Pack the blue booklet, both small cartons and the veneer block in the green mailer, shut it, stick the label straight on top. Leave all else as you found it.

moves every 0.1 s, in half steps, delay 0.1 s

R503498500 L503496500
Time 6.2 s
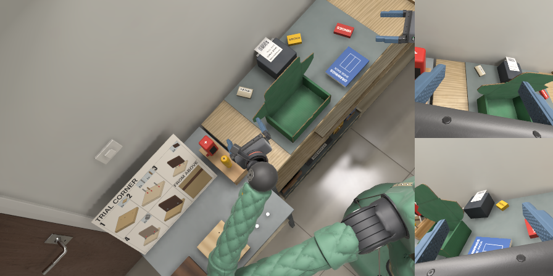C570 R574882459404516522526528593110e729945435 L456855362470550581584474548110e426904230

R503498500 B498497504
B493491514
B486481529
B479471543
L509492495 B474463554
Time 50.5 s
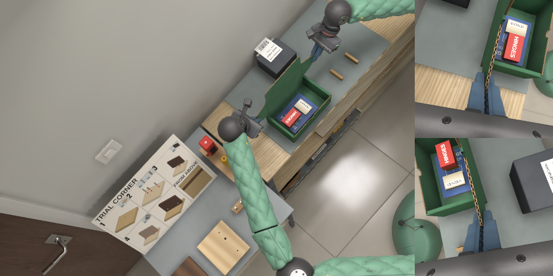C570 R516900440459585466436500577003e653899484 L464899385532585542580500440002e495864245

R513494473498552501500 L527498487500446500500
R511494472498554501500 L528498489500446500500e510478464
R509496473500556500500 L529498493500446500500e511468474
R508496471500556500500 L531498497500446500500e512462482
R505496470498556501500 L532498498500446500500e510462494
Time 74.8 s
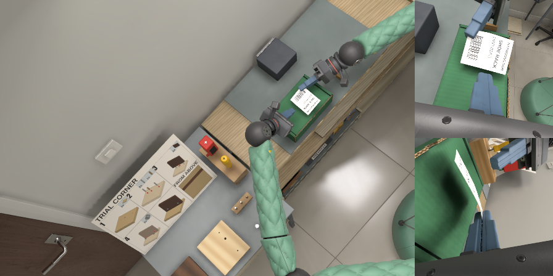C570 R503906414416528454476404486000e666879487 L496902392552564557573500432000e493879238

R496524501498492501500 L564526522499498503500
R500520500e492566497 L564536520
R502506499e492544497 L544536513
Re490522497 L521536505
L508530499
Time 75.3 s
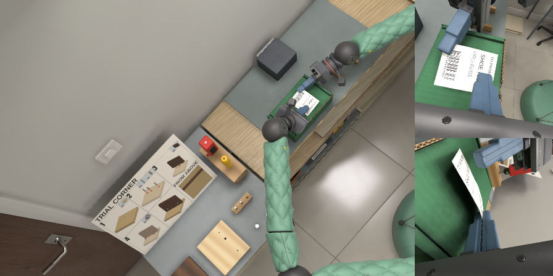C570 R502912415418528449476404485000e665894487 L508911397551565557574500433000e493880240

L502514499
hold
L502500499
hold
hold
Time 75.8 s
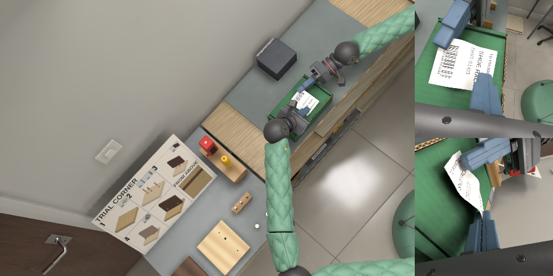C570 R502912414418528449476404485000e665893487 L509914397551564557574501433000e493883240

hold
hold
R502498499
hold
hold
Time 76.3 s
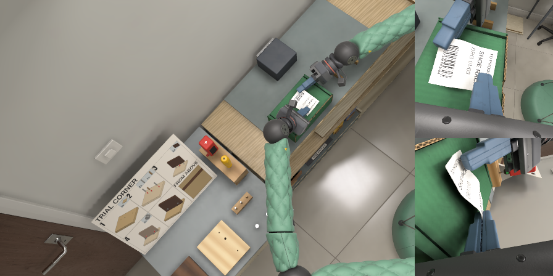C570 R502912414418528450476404485000e665894487 L508914397551564557574501433000e493883240

hold
R502492499501500502513 L502502499
R502490499 L502506499
R502488499
R502488499
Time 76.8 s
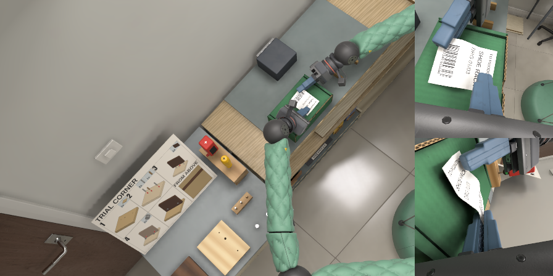C570 R502911415418527449477404485013e665894487 L508914397551564557574501433000e493883240

hold
R504496499
R516492507
R530486516 L504504499
R544478524 L504492499
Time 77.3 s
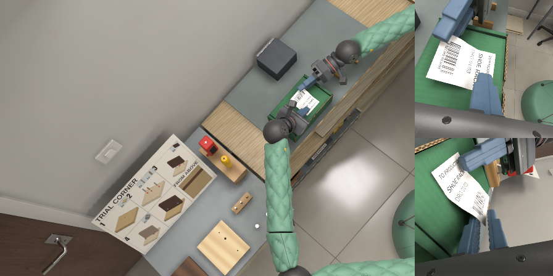C570 R503909416418527450477404485013e666894487 L508914397551564557574501433000e493883240

R554474522 L502480506
R566460521 L498478533
R573448516e559492507 L495492558
R577444515e562490506 L495510547
R571448511500498500540e560492504 L496518517
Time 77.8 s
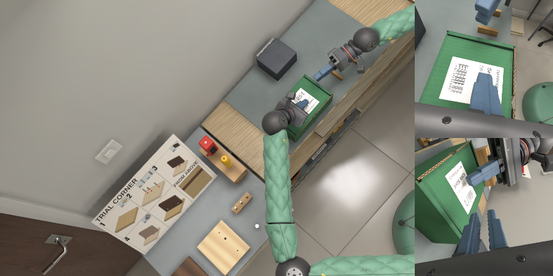C570 R520900422418527450477404485013e682892490 L508912405551565556574500433000e492882247

R556454506500498500540 L497512499
R539466502500500500540 L499502496
R520484501500500500526 L497490499
L493478505
L478480520
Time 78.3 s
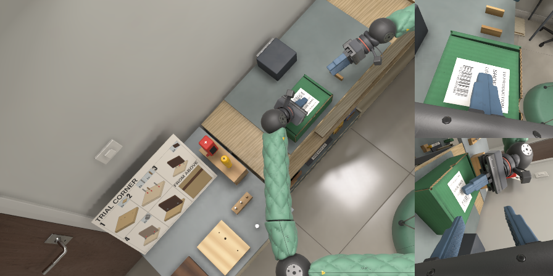C570 R530893424418527449477404485060e695889491 L507913406551565557574500433000e492883249

L467494530
L474510521
L490518508
L499512496
L500502496
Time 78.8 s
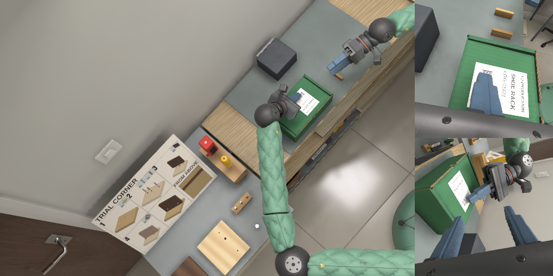C570 R530893424418527449477404485060e695889491 L501913411551565557574500433000e492884255

L500482494e500496511
R499498498 L497456488e500482506
L488436459500500500500e501478480
L480434428e503482447
L474438411e504486438
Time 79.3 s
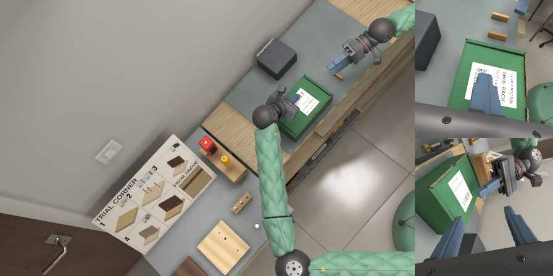C570 R530893424418527449477404485060e695889491 L500907408551565556574500433000e492880252

L471446410500500500540e506490438
L477458430500500500540
L485472450500500500540
L492484475500500500540
L498492490500502500531
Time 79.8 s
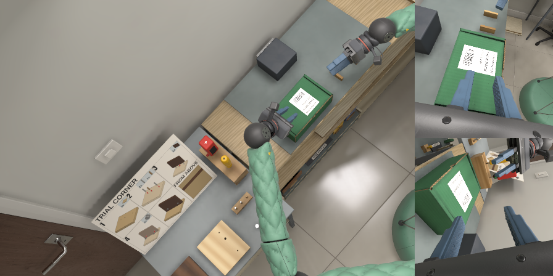C570 R530892424418527449477404485060e695889491 L494894388551564557574501433040e494876235

hold
hold
hold
hold
hold
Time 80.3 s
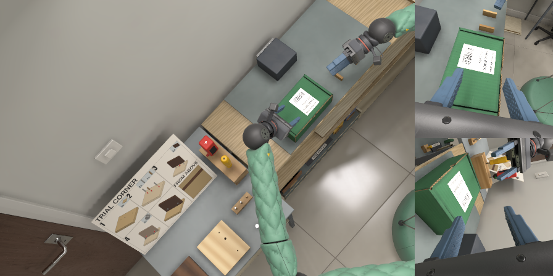C570 R530892424418527449477404485060e695889491 L494894388551564557574501432060e494876235

hold
L501498497
hold
hold
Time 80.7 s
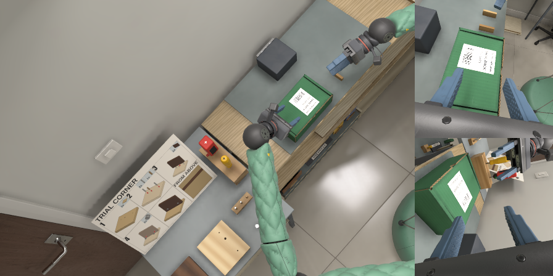C570 R530892424418527449477404485060e695889491 L494894388551564557574501432060e494876235

hold
hold
hold
hold
hold
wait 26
done
